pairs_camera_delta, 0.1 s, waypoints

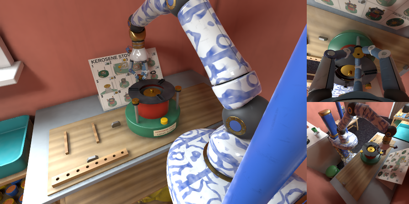R -64 -134 839, 3 81 58, 97 -16 17, 22, tips 0 -18 145, 17 10 146, -16 11 146. Base. Camera 1366, -3 -81 -58

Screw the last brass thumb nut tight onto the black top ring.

position x=-1 y=+1 z=+1 rotation rx=+1.2 ry=+32.7 rz=+23.4 grip=-13 thumb thumb_x=+0 thumb_y=-1 thumb_z=+0 index index_x=+0 index_y=+1 index_z=+0 middle middle_x=-1 middle_y=+0 middle_z=+0 | base forward=+0 left=+0 turn_left=+0.0
